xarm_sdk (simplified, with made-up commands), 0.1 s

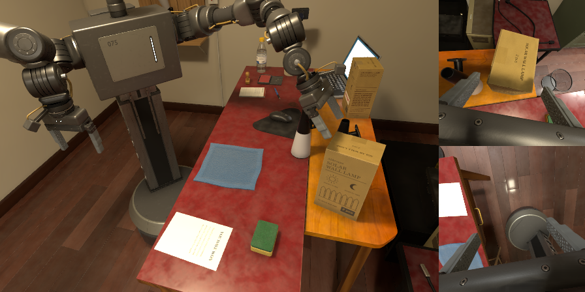R 454 -271 300, 0 0 -100, -64 -77 0, 110. L 773 383 299, 55 26 -79, 45 -89 1, 103. Camera 1187 -168 757, -70 32 -63, 47 88 -8
right.set_servo_cartesian([453.8, -271.0, 300.5, -180.0, 0.1, -40.1])
right.set_gripper_position(850)
left.set_servo_cartesian([772.9, 383.3, 299.0, 179.1, -37.7, 27.2])
left.set_gripper_position(796)

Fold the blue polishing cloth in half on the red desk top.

right.set_servo_cartesian([453.6, -270.7, 300.7, -180.0, 0.1, -40.1])
left.set_servo_cartesian([718.5, 363.8, 272.5, 177.0, -31.2, 29.9])
left.set_gripper_position(609)
